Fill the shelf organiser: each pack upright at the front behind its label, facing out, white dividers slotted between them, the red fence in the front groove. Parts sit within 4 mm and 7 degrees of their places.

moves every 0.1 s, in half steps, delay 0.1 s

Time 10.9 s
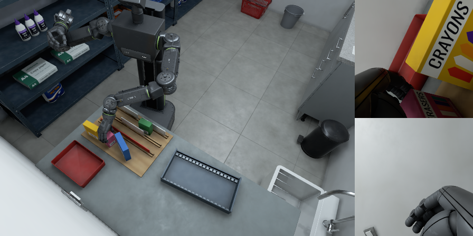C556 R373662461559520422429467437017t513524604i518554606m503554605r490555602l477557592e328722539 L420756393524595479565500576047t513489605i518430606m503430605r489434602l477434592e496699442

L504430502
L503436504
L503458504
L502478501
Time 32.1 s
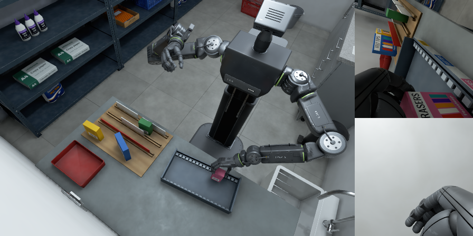C556 R505632400538520410416467457017t513524604i518554606m503554605r490555602l477557592e480692486 L564754345476586455590502456047t513491604i518432605m503432605r490432602l477436592e661680349

L505518507
L503512504
hold
hold
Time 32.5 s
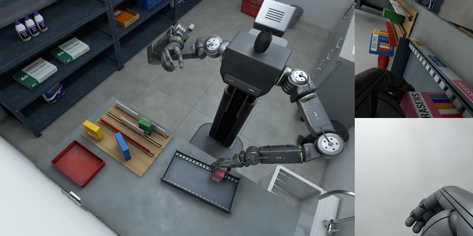C556 R505632400538520410416467457017t513524604i518554606m503554605r490555602l477557592e480692486 L565757346476586455590502456047t512491604i518432605m503432605r490431602l477436592e661684350

Lt501482498r499502500
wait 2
L502498501
L503496499
L505496498
hold
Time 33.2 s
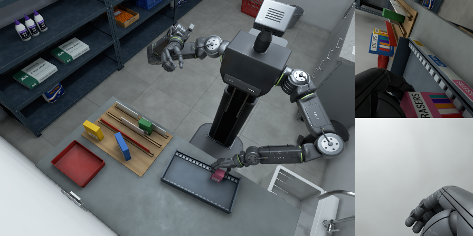C556 R505632400538520410416467457017t513524604i518554606m503554605r490555602l477557592e480692486 L565757346476586455590502456047t513491605i518432605m503432606r489431602l477436592e661684350

L506500501
hold
L503502504
hold
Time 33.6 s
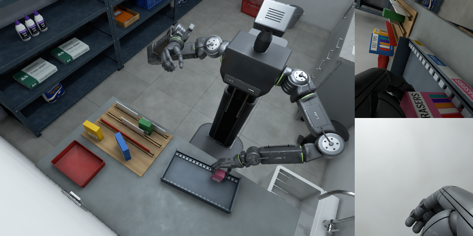C556 R505632400538520410416467457017t513524604i518554606m503554605r490555602l477557592e480692486 L565757346476586455590502456047t513491605i518432605m503432606r489431602l477436592e661683350

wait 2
Lt501491500i500505500m500503500r500501500
Lt501500500i501500500m500501500r500501500
Lt500501500i500499500m500499500r500499500l500499500
Lt500501500i500498500m500498500r500498500l500498500
Lt500501500i500498500m500497500r500497500l500497500
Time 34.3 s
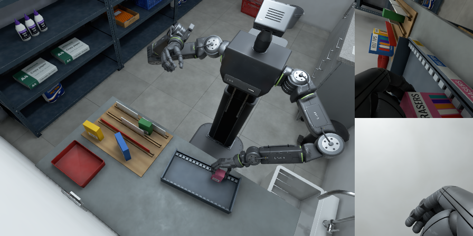C556 R505632400538520410416467457017t513524604i518554606m503554605r490555602l477557592e480692486 L565757346476586455590502456050t512493605i518430605m503430606r489431602l477436592e661684350

Lt500502500i500497500m500497500r500497500l500496500
Lt500507500i500493500m500493500r500493500l500488499
Lt500506500l500488499
Lr501495500
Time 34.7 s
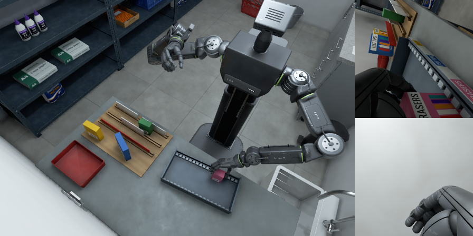C556 R505632400538520410416467457017t513524604i518554606m503554605r490555602l477557592e480692486 L565757346476586455590502456059t512497605i518425605m503425606r489425602l477427591e661684350

hold
R492496502504498502500 L502490501
R476492503509496505500 L502474501
R451492503519492508500 L504450500
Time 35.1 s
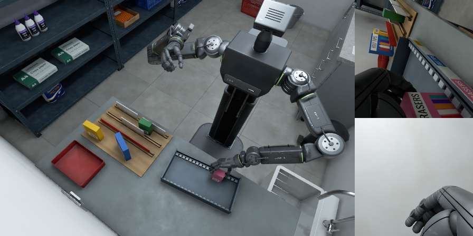C556 R503632400539522411417467456017t513524604i518554606m503554605r490555602l477557592e480692486 L565756346476586455590502456065t512499605i518422605m503422606r489422602l477421590e661683350

R426496504527490512500 L507424499
R405508504534486513500 L520402488500494500500e527426501
R394522503539484516500e495460531 L540392471500486500500e545418508
R387538503541482517500e497460528 L565394455500478500500
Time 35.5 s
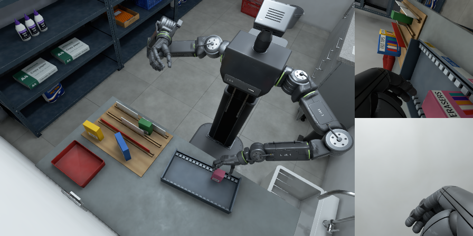C556 R490634400543540419422470444017t513524604i518554606m503554605r490555602l477557592e479686491 L568742344477586454591502459065t512500605i518422605m503422606r490422602l477421590e666672350

R385552503542482520500e497458523 L589406443500472500500
R388566502540482519500e498458521 L607422439502468501500
R393580502540484519500e498466512 L621438439502464501500
R399592503538486518500e497470505 L627450448500460500500
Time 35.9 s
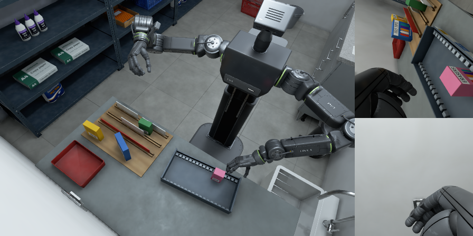C556 R473643400546559433431476432017t513524604i518554606m503554605r490555602l477557592e479681494 L581730336484586452596503472065t512500605i518422605m503422606r490422602l477421590e677665355

R406602502534488516500e497478501 L634460456500458500500
R413610501533488515500e499492497 L640468466500458500500
R422616502529490513500e498504487 L646476476501458498500
R431622502527490512500e497514480 L649482489501458498500
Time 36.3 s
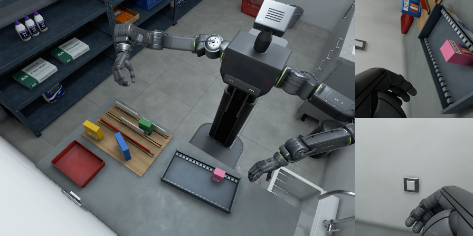C556 R457660401545574450438485423017t513524604i518554606m503554605r490555602l477557592e479677495 L603723328494586450600503494065t512500605i518422605m503422606r490422602l477421590e695667367

R439628499524490510500e500522484 L650488503501456498500e585552622
R445632500521492511500 L646494512499458497500e572550624
R453634500519494510500 L638498521499460497500
R458636503516494508500 L620504525499466497500
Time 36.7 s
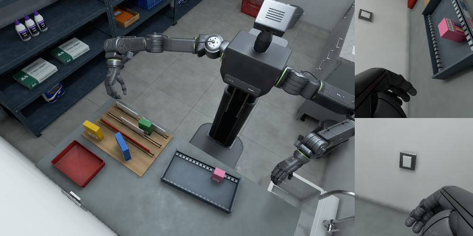C556 R447681401543582463443492418017t513524604i518554606m503554605r490555602l477557592e479680493 L626721328506586450598503517065t512500605i518422605m503422606r490422602l477421590e710676386

R463638501514494508500 L598510525501472498500
R468640501512496507500 L569510519501482498500
R473642499511496506500 L539508512501490498500
R479642500509498505500 L518504505
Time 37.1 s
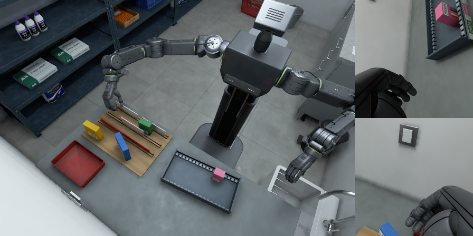C556 R441704402541587471446497416017t513524604i518554606m503554605r490555602l477557592e479686491 L642722332513586451595503531065t512500605i518422605m503422606r490422602l477421590e716681403

R484642500507498504500
R487642502507498504500
R490642502
R493638501
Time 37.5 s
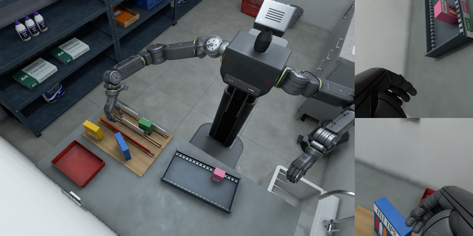C556 R438727402540588475448500415017t513524604i518554606m503554605r490555602l477557592e481693488 L643723332514586452595502532065t512500605i518422605m503422606r490422602l477421590e717681405

R496630503
R499614502
R501594503
R502566501
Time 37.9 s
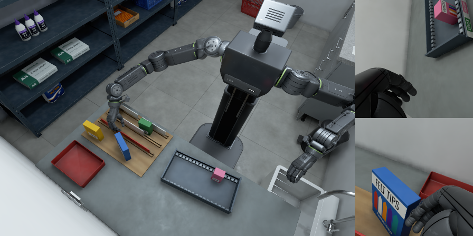C556 R437750402540589476448500415017t513524604i518554606m503554605r490555602l477557592e484703483 L643723332514586452595502532065t512500605i518422605m503422606r490422602l477421590e717681405

R502536501502500501500
hold
hold
R501498503
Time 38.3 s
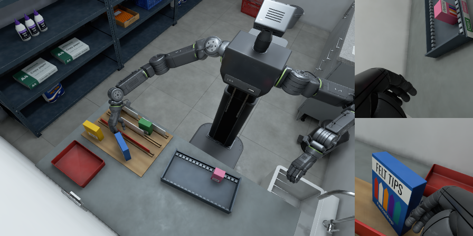C556 R437755401539589477448501415017t513524604i518554606m503554605r490555602l477557592e485705481 L643723332514586452595502532065t512500605i518422605m503422606r490422602l477421590e717681405

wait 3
R499498502
hold
R499498502
R499498502
hold
hold
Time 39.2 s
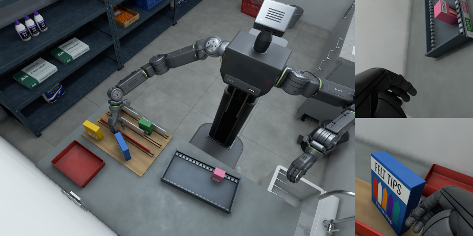C556 R436755402539589477448501415017t513524604i518554606m503554605r490555602l477557592e485705481 L643723332514586452595502532065t512500605i518422605m503422606r490422602l477421590e717681405

hold
R505512503499502502500
R507526504
R506540506
R503546504
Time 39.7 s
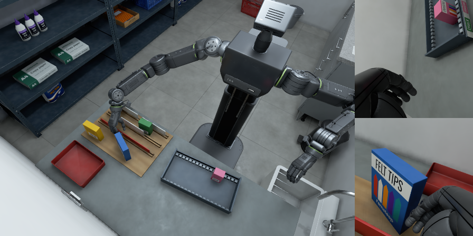C556 R437757402539589476447500415017t513524604i518554606m503554605r490555602l477557592e485706481 L643723332514586452595502532065t512500605i518422605m503422606r490422602l477421590e717681405

R504544502
R502534501
R502520501
hold
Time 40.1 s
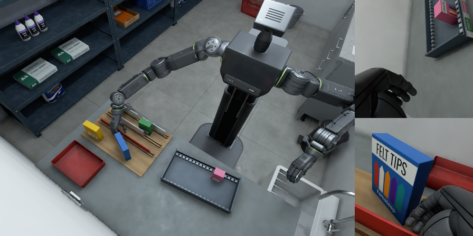C556 R437764402539589476447500415017t513524604i518554606m503554605r490555602l477557592e487709478 L643723332514586452595502532065t512500605i518422605m503422606r490422602l477421590e717681405

R501502503
Rt500503500i500496500m500497500r500497500l500497500
Rt500505500i500493500m500495500r500495500l500495500
Rm500495500r500494500l500495500
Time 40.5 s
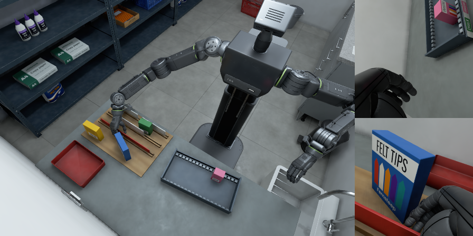C556 R437765402539589476447500415015t513525604i518553606m503553605r490554602l477555592e487709478 L643723332514586452595502532065t512500605i518422605m503422606r490422602l477421590e717681405

Rt500504500i500493499m500494500r500494500l500495500
Rt500504500i500493499m500494500r500494500l500495500
Rt500504500m500494500r500494500l500495500
Rt500504500i500497500m500495500r500495500l500495500
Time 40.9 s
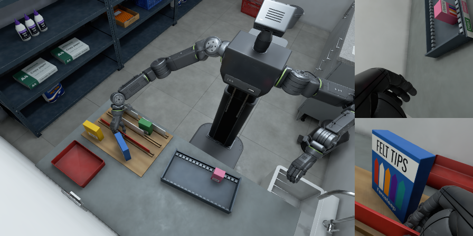C556 R437765402539589476447500415003t513530605i518545606m503546606r489546603l477549592e487709478 L643723332514586452595502532065t512500605i518422605m503422606r490422602l477421590e717681405

Rt500504499i500498499m500500499r500494500l500493500
Rt500508497i499496498m500499498
Rt501512495i499494497r500497499
Rr501496498
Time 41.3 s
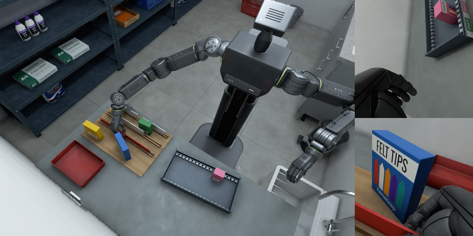C556 R437765402538589476447500415001t513530605i518544605m503544605r489542604l477542592e487709478 L643723332514586452595502532065t512500605i518422605m503422606r490422602l477421590e717681405

R502496501t501513496i500494498m500497499
R501490503
R501480503
R501466503
